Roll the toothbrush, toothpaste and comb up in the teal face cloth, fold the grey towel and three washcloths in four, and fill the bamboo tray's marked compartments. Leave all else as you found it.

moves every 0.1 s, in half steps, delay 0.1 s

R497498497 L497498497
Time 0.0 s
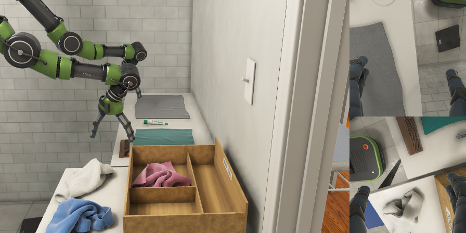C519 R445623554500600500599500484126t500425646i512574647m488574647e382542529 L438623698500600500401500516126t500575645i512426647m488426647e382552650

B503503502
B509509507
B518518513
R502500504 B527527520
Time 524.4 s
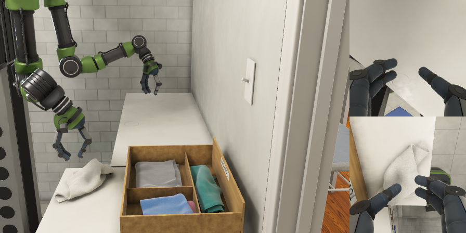C519 R423619504504600501401504485024t500479645i512521646m488520647e366579577 L472614681503600498576496435036t500527645i512474647m488474647e377581670

R462566536499504501500m500501500
R472560528
R482540516
hold
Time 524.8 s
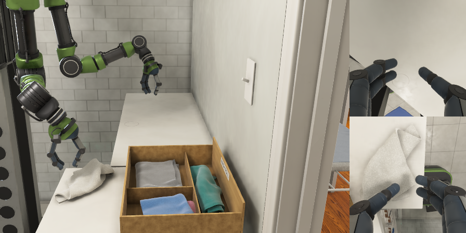C519 R416630510503600501401503487026t500478645i512521647m488522647e363576587 L473615681503600498576496435036t500527645i512474647m488474647e378581670

R494506503
hold
R497500500
hold
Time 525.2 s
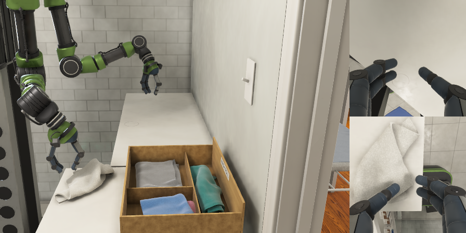C519 R415633511503600500401503488026t500478645i512521647m488522647e363575588 L472614681503600498576496435036t500527645i512474647m488474647e378581670

hold
hold
R499500499
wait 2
R497510503501494496500t500502499i500498499m500497499
R493524507501490493500t500506498i500495498m500494498
R492536509501486493500t500502499i500498499m500498499
R493542507503484494500t500505499i500496499m500496499
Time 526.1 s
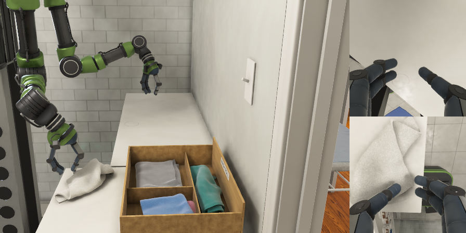C519 R415636512505600501401505484020t500481644i512519645m488518646e364575589 L472614681503600498576496435036t500527645i512474647m488474647e378581670

R496544504501486496500t500508497i500493498m500493498
R499540501501490499500t500508498i500494499
R497526500500494500500t500495503i500504502m500504502
Rt500492503
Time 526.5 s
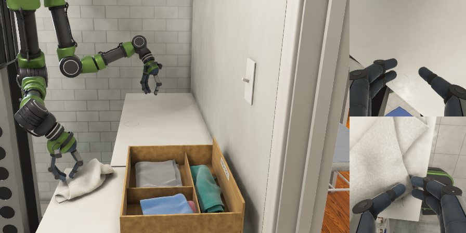C519 R414643513507600502403507477007t500488642i512513644m488512644e365576588 L473614681503600498576496435036t500527645i512474647m488474647e378581670

Rm500506502
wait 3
R499500499
R499502499
R499504499
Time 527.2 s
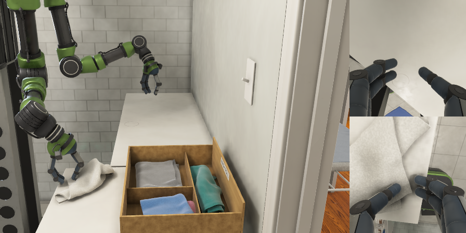C519 R414644513507600502403507476022t500480645i512520647m488519647e365576587 L472614681503600498576496435036t500527645i512474647m488474647e378581670

R499506501
R499506501
R497506500
R497506500
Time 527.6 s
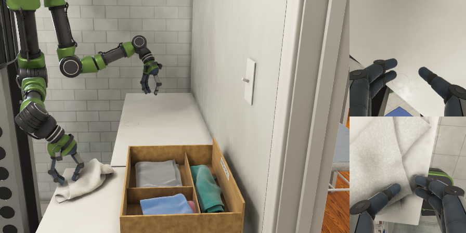C519 R414645513507600502403507476022t500480645i512520647m488519647e365576587 L473614681503600498576496435036t500527645i512474647m488474647e378581670

hold
R499506499t500499501
R499506499
R499506499
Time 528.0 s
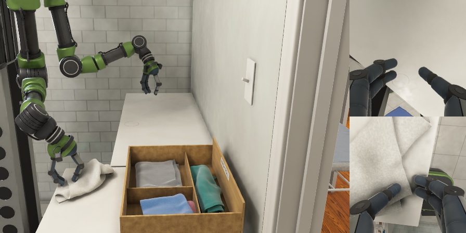C519 R414645513507600502403507476022t500480645i512520647m488519647e365576587 L472614681503600498576496435036t500527645i512474647m488474647e378581670

R499500499
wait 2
Rt500498500
R499500501
hold
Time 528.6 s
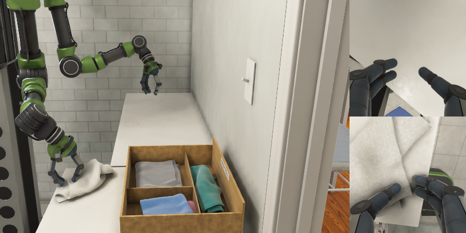C519 R414645512507600502403507476022t500480645i512520647m488519647e365576587 L472615681503600498576496435036t500527645i512474647m488474647e378581670

Rt500498501
R497502500
R499504499
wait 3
Rt500499500
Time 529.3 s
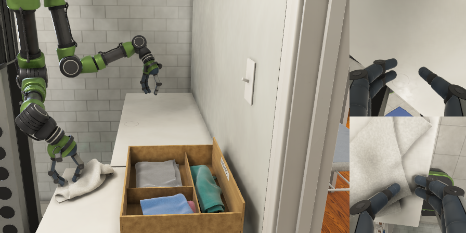C519 R414645513507600502403507476023t500479646i512520647m488519647e365576587 L472614681503600498576496435036t500527645i512474647m488474647e378581670

Rt500499500
Rt500499500
Rt500500501
Rt500500501
hold
Rt500502500i500499500m500499500
R500504500t500506500i500495500m500495500
R501504501
R501504501t500506500i500495500m500495500
R501504501t500506500i500495500m500495500
R503504500t500506500i500495500m500495500
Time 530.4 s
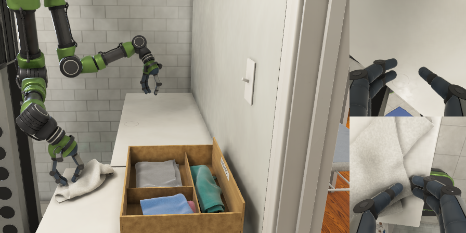C519 R415645513507600502403507476014t500484646i512515647m488515647e365576587 L473615681503600498576496435036t500527645i512474647m488474647e378581670

R504504501t500506500i500495500m500495500
R504506501t500500499i500495500m500495500
R504506501i500495500m500494500
R501504501t500498500i500494500m500494500
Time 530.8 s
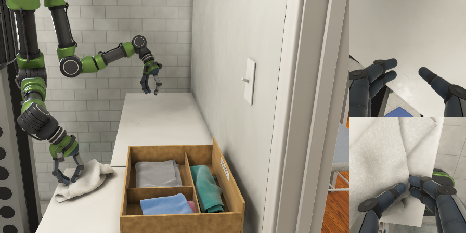C519 R416645513507600502403507476003t500489646i512510647m488509647e365576587 L472615681503600498576496435036t500527645i512474647m488474647e378581670

Ri500494500m500494500
R500504500i500494500m500494500
Rt500501500i500498499m500498499
Rt500513494i500489494m500488494
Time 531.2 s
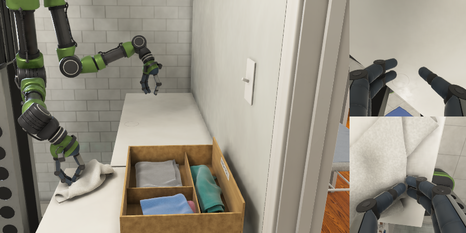C519 R416646513507600502403507476000t500488645i512504647m488504648e364576587 L472614681503600498576496435036t500527645i512474647m488474647e378581670

Rt500524487i500480489m500480489
Rt500530482i500476486m500476485
Rt500525484
Rt500523485i500481488
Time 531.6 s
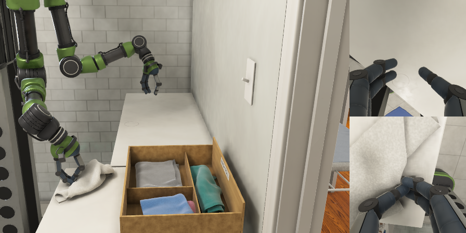C519 R416646513507600502403507476000t500495642i512498644m488500645e364576586 L472614681503600498576496435036t500527645i512474647m488474647e378581670

Rm500479487
R499498499
R500488500
R500474500
R501458499
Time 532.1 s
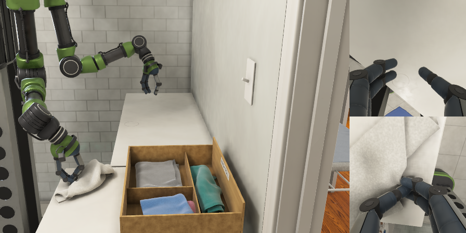C519 R416645513507600502403507476000t500498640i512497644m488497644e364576586 L472614681503600498576496435036t500527645i512474647m488474647e378581670

R503448500t500519488
R507442498
R508440500499500501500
R513440498499502501500
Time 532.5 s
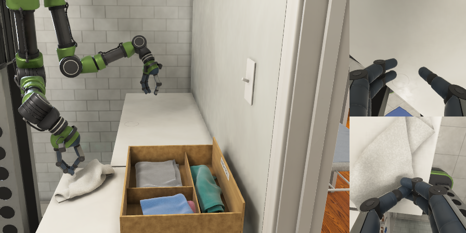C519 R417636513507600502403507476000t500498640i512497643m488497644e363576587 L472614681503600498576496435036t500527645i512474647m488474647e378581670

R514444499499504501500
R516450501i500484490m500484489
R513460501500504500500t500517489i500486491m500486490
R508474500t500511493i500491494m500491494
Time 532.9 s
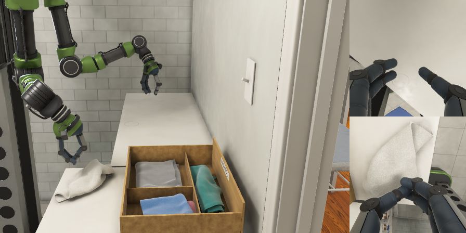C519 R420627513506600501403506477000t500498640i512497643m488497644e362576586 L473614681503600498576496435036t500527645i512474647m488474647e378581670

Rt500506497i500496497m500495497
Rt500499500i500501500m500500499
Rt500493503i500505502m500504502
Rt500493503i500505502m500504502
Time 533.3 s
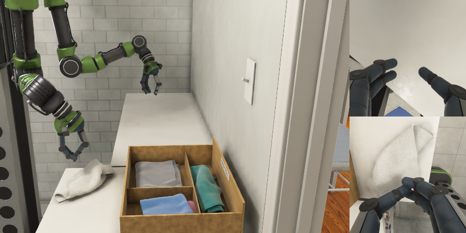C519 R421625513506600501403506478000t500497641i512499644m488500644e361576585 L473614681503600498576496435036t500527645i512474647m488474647e378581670

Rm500504502
R496504499501502501500t500492502i500506502m500506501
R491510498500502503500t500486503i500514503m500514502
R488518495500504503500t500482502i500521502m500520501
R484524494t500486502i500519501m500518501
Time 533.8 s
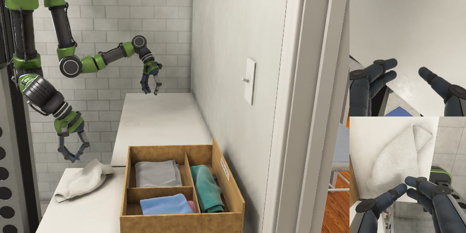C519 R421625513505600501402505479001t500488643i512506646m488507646e362576585 L472614681503600498576496435036t500527645i512474647m488474647e378581670

R483526492500504503500t500492501i500512500
R481528491499504504500
R484526491499504504500
R485524492499504504500i500500499m500500499
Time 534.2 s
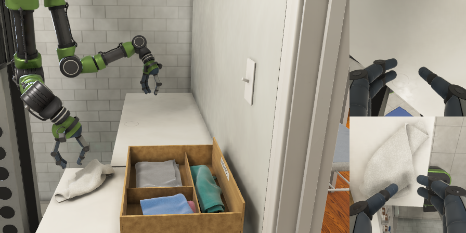C519 R418630512503600501402503481032t500475645i512524647m488524647e362576586 L472614681503600498576496435036t500527645i512474647m488474647e378581670

R490516493t500501500
R493510496
Ri500499500m500499500
hold
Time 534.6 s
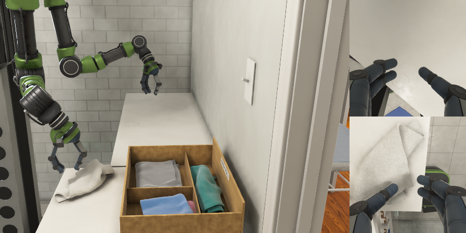C519 R416633511501600501402501483031t500475645i512524646m488524646e363576586 L473614681503600498576496435036t500527645i512474647m488474647e378581670

hold
R499500501500498500500
R499510507500494500500
R498522514500488500500
R497534516501484499500
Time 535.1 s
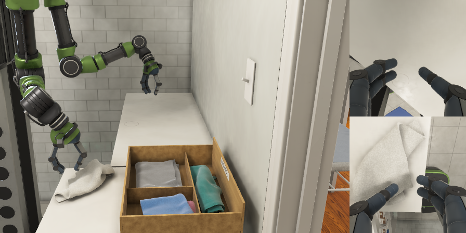C519 R416634511501600500402501481030t500476645i512523647m488523647e363576586 L473614681503600498576496435036t500527645i512474647m488474647e378581670

R498542511500484497500
R497542506499486499500
R497540503500490500500
R497526500500494500500
